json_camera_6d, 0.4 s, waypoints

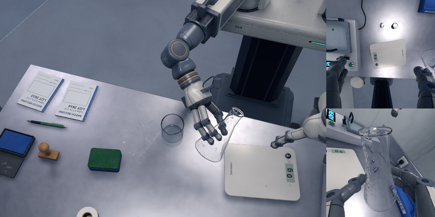R 146 67 917, 47 88 -10, -52 19 -83, 50, tips 0 -37 145, 12 28 147, -12 32 147. L 330 99 782, 1 52 85, -96 -24 16, 126, tips 0 75 145, 12 -74 147, -12 -74 147. Camera 1017, -1 -52 -85
{"right": {"position": [0.146, 0.067, 0.917], "rotation": [0.712, -0.438, -0.548, -0.524, 0.188, -0.831], "gripper": 0.050, "thumb": [0.000, -0.037, 0.145], "index": [0.012, 0.028, 0.147], "middle": [-0.012, 0.032, 0.147]}, "left": {"position": [0.330, 0.099, 0.782], "rotation": [-0.289, 0.820, -0.494, -0.957, -0.241, 0.161], "gripper": 0.126, "thumb": [0.000, 0.075, 0.145], "index": [0.012, -0.074, 0.147], "middle": [-0.012, -0.074, 0.147]}}

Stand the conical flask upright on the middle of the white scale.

{"right": {"position": [0.230, 0.101, 0.930], "rotation": [0.448, -0.375, -0.812, -0.615, 0.530, -0.584], "gripper": 0.036, "thumb": [0.000, -0.014, 0.140], "index": [0.012, 0.011, 0.142], "middle": [-0.012, 0.013, 0.143]}, "left": {"position": [0.330, 0.099, 0.782], "rotation": [-0.289, 0.820, -0.494, -0.957, -0.241, 0.160], "gripper": 0.126, "thumb": [0.000, 0.075, 0.145], "index": [0.012, -0.074, 0.147], "middle": [-0.012, -0.074, 0.147]}}
